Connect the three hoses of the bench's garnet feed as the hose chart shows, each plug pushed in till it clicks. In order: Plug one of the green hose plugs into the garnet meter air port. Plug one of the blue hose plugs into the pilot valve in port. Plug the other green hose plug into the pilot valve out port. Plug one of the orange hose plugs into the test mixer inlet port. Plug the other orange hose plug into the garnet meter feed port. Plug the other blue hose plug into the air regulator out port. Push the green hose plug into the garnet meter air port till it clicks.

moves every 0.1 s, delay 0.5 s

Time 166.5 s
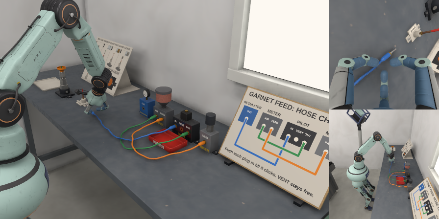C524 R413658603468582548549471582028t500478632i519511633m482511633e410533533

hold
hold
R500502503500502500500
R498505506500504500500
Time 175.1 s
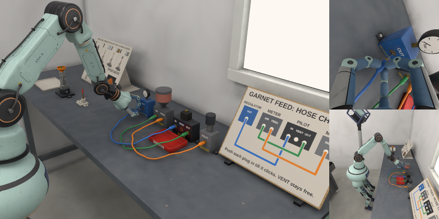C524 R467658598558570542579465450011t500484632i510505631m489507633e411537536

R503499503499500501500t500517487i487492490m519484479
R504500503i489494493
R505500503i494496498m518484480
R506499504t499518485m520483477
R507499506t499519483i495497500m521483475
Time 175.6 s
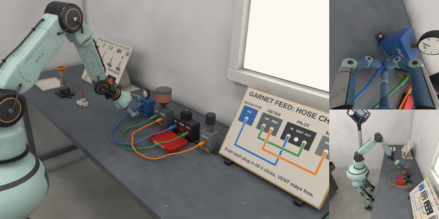C524 R468657599557571542580465450010t500485632i509504630m489507633e412537535

R507500506m522482474
R505500504t499518484i497499502m520483477
R504500503t500514489i499499503m516486484
R503500502t500505497i499500501m506495496
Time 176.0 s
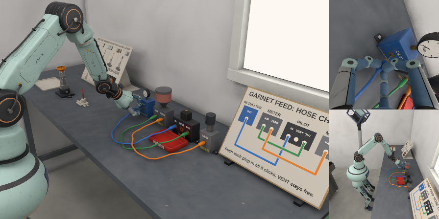C524 R469657599556572541580466451006t500485633i504502626m488507633e412538536

R501500501501500499500t500499500i501500500m499500500
R500502499503499496500t500497500i503501500m497502500
R498504497505498493500t500494500i505502501m496503500
R496505497506498491500t500493500i510506504m493504500
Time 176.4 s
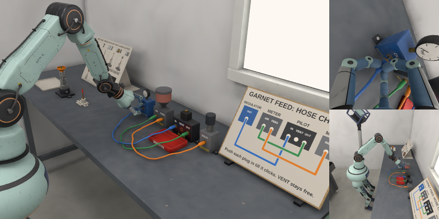C524 R470657600556572541580466451006t500485633i504502626m488507633e412538536

R495505497507498491500i512508506m495502500
R495504497506498492500t500499500i513509506m498501500
R496503498505498494500t500502500i509506504
R497502499503499496500i502502502
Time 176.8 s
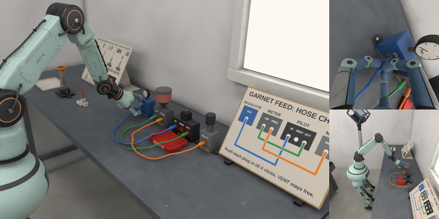C524 R470658600559567545579463451012t500482633i507503626m486508633e413539536

R499501499502500497500i498499500
hold
hold
hold
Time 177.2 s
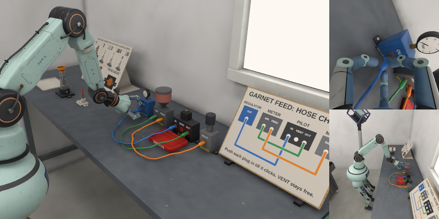C524 R468659599565556552576459449028t500478633i520511632m482511633e413543539

R498501498500499500500t500505500i496497500m505497500
R498502497
R499501498i496497500
Rt500504500i500500499m505497499
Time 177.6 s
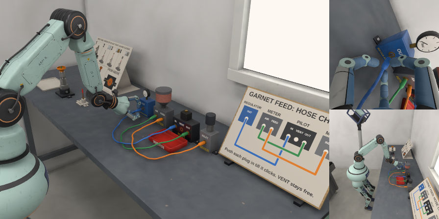C524 R468659599566553553575458449026t500479633i518511633m482510633e414544540

Rt500504500m505497500
Rt500504500
R501499500t500504500m504497500
Rt500504500m505497500
R501498501t500500499m501499499
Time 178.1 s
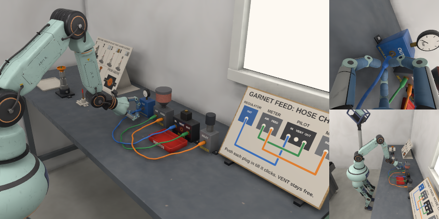C524 R467659598566553553575457449018t500484633i517509634m487508633e414544540

R501498502t500509493i486492491m514492488
R502498503t500518485i475486479m524486475
R503499503t500521482i472484474m526485470
R505500504t500523480i471483471m528485466
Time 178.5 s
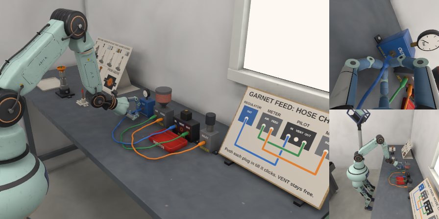C524 R467659598566553553575458449011t500489633i517510633m491505633e414544540

R507500506t500524478i471483470m529484464
R509500507i471483472
R510500508i472484474
R511500509
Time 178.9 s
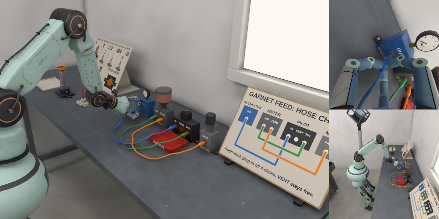C524 R467659598566553553575458449009t500489632i516509631m492504633e414543540

R511500510
R510500509
R509499507
R509499508i473484477
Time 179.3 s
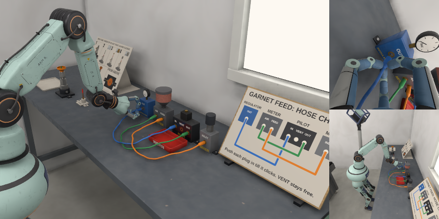C524 R468659599566553553575458450008t500489632i514508628m492503633e414544540

hold
R506499505
R502499502
R500499500
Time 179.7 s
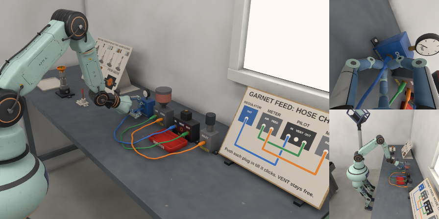C524 R470659600566553553575458450008t500489632i514508628m491503633e415545540

R499499499
R499500499
Ri472484475
Rt500523479i473485477m529485466
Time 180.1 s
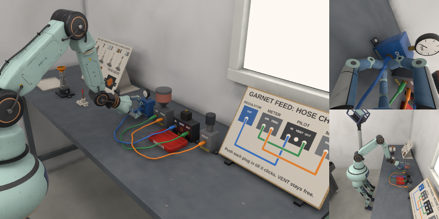C524 R470659600566553553575457449008t500489633i514508628m492503633e415544540

Rt500520483i477486482m526487472
Rt500519484i478487484m525487474
Rt500513488i483490489m518491482
R499500500t500500496i494497498m503500493
Rt500491499i503502503m492506499
Rt500490499i504503503m490508499
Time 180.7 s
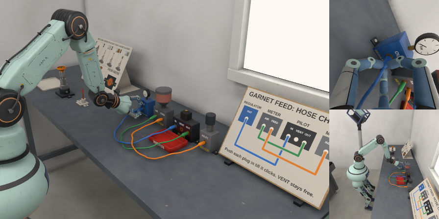C524 R470659600566553553575457449008t500489633i514508630m492503634e415544540

Rt500490501i506503504m489507501
Rt500496501i503502502m494503501
Ri501500500m498501500
R500499499t500501500
R498495497m501500500
R496491494
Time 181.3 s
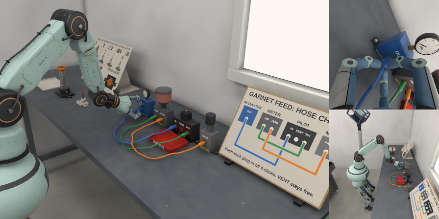C524 R469659600566553553575457449021t500481632i516510632m485509632e414544540

R497485489
R499482483499500499500
R506486478495500496500
R513492475491501493500
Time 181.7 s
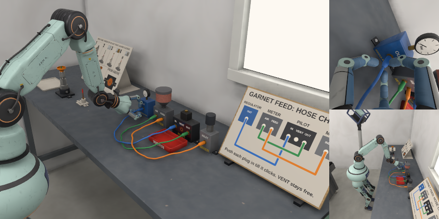C524 R469658600566553553575458449026t500479633i518510633m481511632e414543539

R517497477487501492500
R519501480484501491500
R519504483484501492500
R517506486486502493500
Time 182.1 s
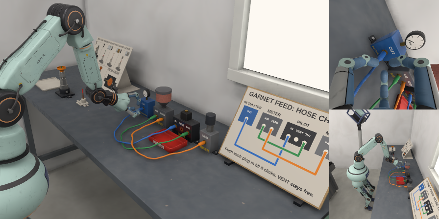C524 R469652594567553553575456450026t500479633i518510633m482511632e413537534

R515509490488502495500
R512510494491501496500
R508508498494500497500
R504506500
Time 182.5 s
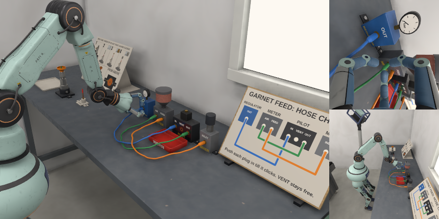C524 R476651584574554541568438461026t500479633i518510633m482511632e415536532

R502503501499501500500
R501501501
hold
hold
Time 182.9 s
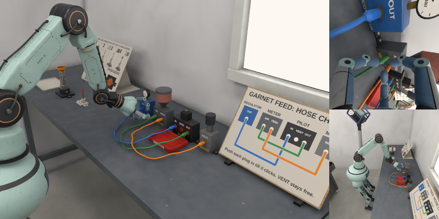C524 R482655580578554531562427471026t500479633i518510633m482511632e417540534

R504503501
R507505501499500499500
R507506500
R505507500500500500500
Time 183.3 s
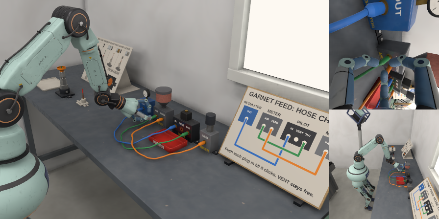C524 R483656580578554530562427472026t500479633i518510633m482511632e417541535

R503507499
R502505499
R502504499
R502503500
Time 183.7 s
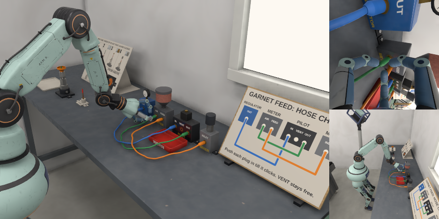C524 R485658580579554529561426472026t500479633i518510633m482511632e419543536

hold
Rm500499500
Rt500504500m504497500
hold
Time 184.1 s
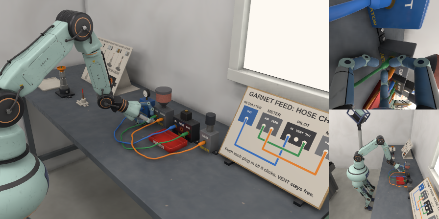C524 R487660580579554529561426472026t500479633i518510633m482511632e420545536

Rt500504500m504498500
Rt500504500i500500501m504498500
Rm504498500
Rt500504500m504497500
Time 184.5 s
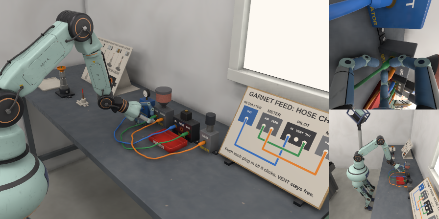C524 R487660580579554530561426472026t500480632i519511632m482511632e420545536

Rt500504500m504497500
Rt500504500m504497500
Rt500501499i497498499m503498498
Rt500503498i494496498m506497496
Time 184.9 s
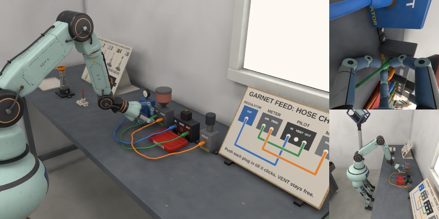C524 R487660580579554530561426472018t500485632i519511632m487508633e420545536

Rt500504497i493496497m506496495
hold
Rt500503498m505497496
R501500499t500504498m506497496
R501499499t500504497i492496497m507496495
R502498499
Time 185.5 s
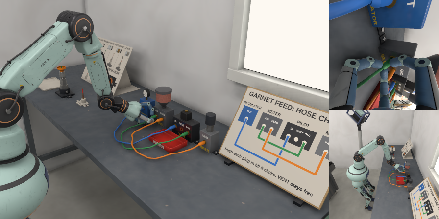C524 R487660580579554530561426472014t500488632i519511632m490505633e420545536

R502497499t500506496i491495496m508496494
R502496499
Rt500508495i491496495m509496493
R502496499
Rt500510493i492496496m510495492
hold
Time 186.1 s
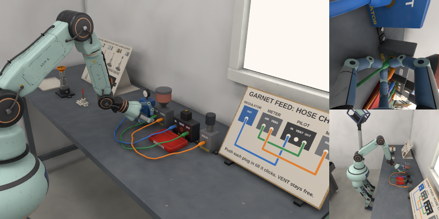C524 R487660580579554530561426472013t500486633i517509631m491504632e420545536

Rt500512492i493496497m512495491
hold
hold
hold
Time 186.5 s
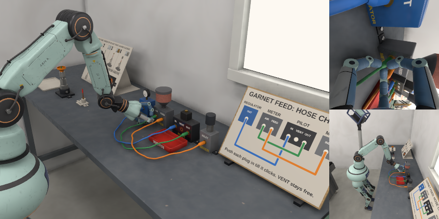C524 R487659580579554530562426472010t500485634i513507629m491504632e420544535

R501499500t500515490i490495494m515493488
R501500501i490494494m515493487
R501502501t500516489i489494494m516492487
R501503502i489493494m517491486
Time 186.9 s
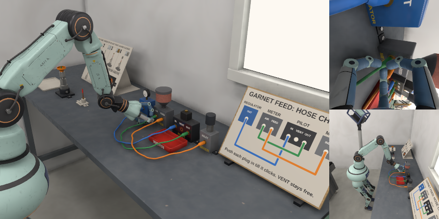C524 R487659579579554530561426472010t500485634i512507629m491503632e420544535

R500503501t500516488i488493493m517491485
R500503500t500516488i488492493m518490484
R499504500t500516487i487491492m519489483
R498504499
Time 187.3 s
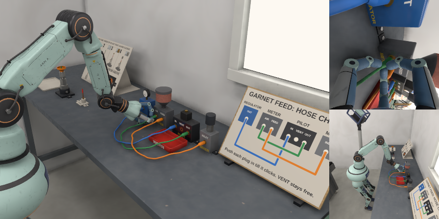C524 R487660579579554530561426472009t500486634i512507628m491504632e420545536

R497504498
R496504497
Rt500516487i487491492m519488481
hold
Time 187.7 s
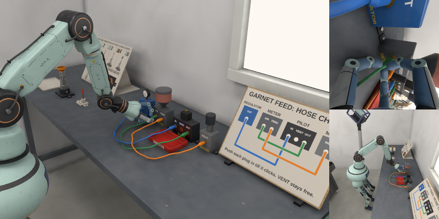C524 R486660580579554530561426471008t500488634i511508627m491506633e420545536

hold
Rt500516487i490493496m519486481
Rt500515488i495497501m519485482
hold
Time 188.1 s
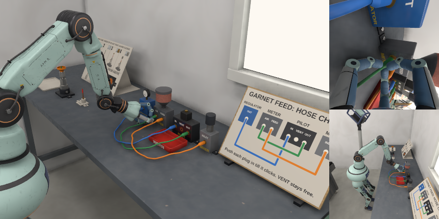C524 R486660579579553530561426471008t500488634i511508627m492506634e420545536

Rt500516487i495496499
Ri494496498m520485480
Ri494496498m520485480
Rt500511490i498498502m514488486
Rt500501495i505502506m502495494
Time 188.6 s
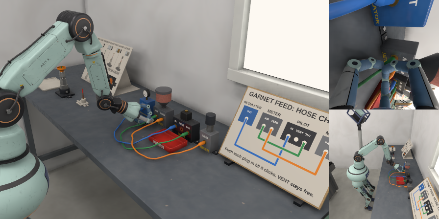C524 R486661579579554529561426472000t500491634i503502622m494507633e420545536

Rt500494498i511506509m494500498
Rt500493498i512507510m492501498
Ri514508512m492501500
Rt500496499i513507510m496501501
Rt500499500i513507510m499501501
Rt500496500i518510509m496503500
R503501502501502500500i519511509
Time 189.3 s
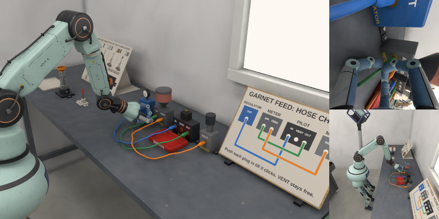C524 R485661579579554529561426472007t500486633i507504626m489507632e420545536

R504501501503504501500i517510508
R502501500505507502500i501501500
R501500499506510502500t500498501i493496497
R501501498507512502500i491495496m499500501
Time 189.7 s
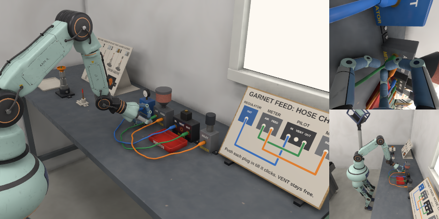C524 R484660578579554530561426472018t500482632i513508630m485508633e420545536

R502501498508512502500
R501501497508512502500i495498498
R501502497508513502500i494498498
R501503498508513502500i494498498
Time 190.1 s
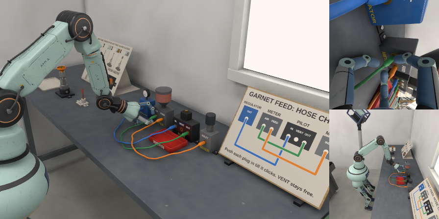C524 R486661578580554525560430461030t500480632i525514636m483510632e419545537

R501502498508512502500i496498498m499500500
R500501498508512502500i499499499
R500501499508512501500i501500500
R500502499507511500500
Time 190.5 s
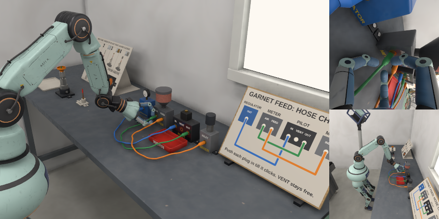C524 R486661577583554517552437442027t500479633i520512633m482511633e418546539

R501501499507511500500
R501501499506509501500m501500500
R500501499504507501500
R500501500503505500500
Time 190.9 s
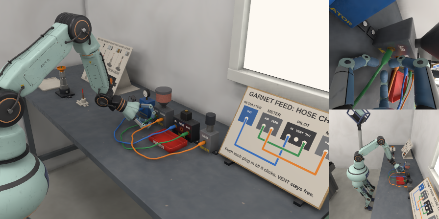C524 R486662576583554508542447426025t500479633i517510632m481511633e417548541

R501501500502503500500
hold
hold
hold
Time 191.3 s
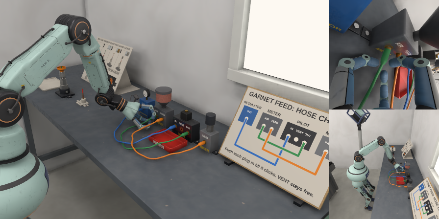C524 R487662576584555501532454417026t500479633i517510632m482511633e416549542

R500499500
R501499500
R501499500
R501498500
hold
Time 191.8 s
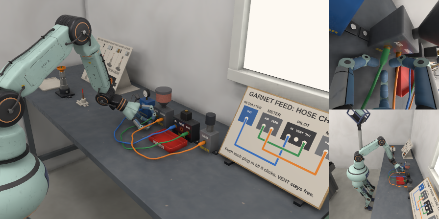C524 R487662576584555500529455415025t500479633i517510632m482511633e416550543

R500499499
R500499499
R501498499
R501498500
